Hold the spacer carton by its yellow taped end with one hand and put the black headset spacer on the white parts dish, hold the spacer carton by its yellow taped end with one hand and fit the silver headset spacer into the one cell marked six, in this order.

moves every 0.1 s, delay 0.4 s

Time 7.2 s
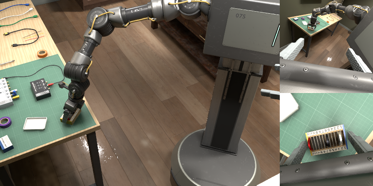C544 R416791510466593512533500595105e459686544 L599666433423531556555487582110e716654415

R500500500500500500494
R500500500
hold
R500500500500500500494
hold
R500499500500500500494
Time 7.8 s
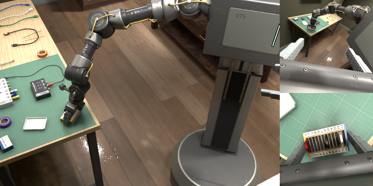C544 R416793510466593512533500595105e459687544 L599666433423531556555487582110e716654415

hold
R500500500500500500494
hold
hold
hold
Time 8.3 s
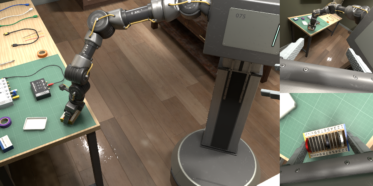C544 R416793510466593512533500595095e459686544 L599666433423531556555487582110e716654415

R500496500500500500504 L500500500500500500494
R501491500
R501483500500499500500 L500500500500500500494
R503477499500498500500 L501500501500500500494
R509472495500495500500 L501500501500500500494
R517471489500491500500 L501500500500500500494
R528473483500485500500 L500500500500500500494
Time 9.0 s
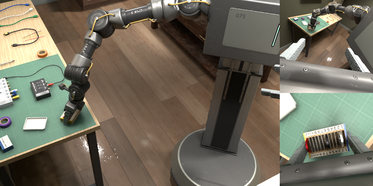C544 R416790510466593512532500595094e459684545 L599666433423531556555487582100e716654415

R538479478500480500500 L500500500500500500494
R546486473500477500500 L500500500500500500494
R549491469500475500500 L501500500500500500494
R551495466500474499500
R550498463500473499500
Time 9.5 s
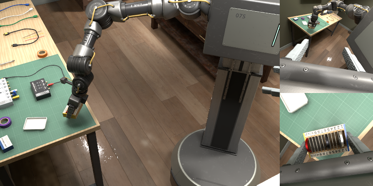C544 R425777505464593506516500599094e458676551 L599666433423531556555487582086e716654415

R547500460500473500500
R544500457500473500500e502514473
R541500453500474500500
R539499452500474500500
R542499455500474500500
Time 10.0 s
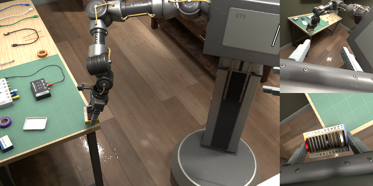C544 R449773489466593489471500596094e458679547 L599666433424531556555487582080e716654415

R546499458500474499500 L500499500
R551499464500474499500
R554500471500473500500
R557500477499473500500
R559500481499474500500
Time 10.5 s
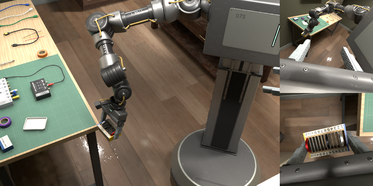C544 R471773466474593475431500572094e460687531 L599666433424531556555487582080e716654415

R561500485500474499500
R561500489500474500500e513512470
R556501493500476500500
R547501496500480500500
R534500499500486499500
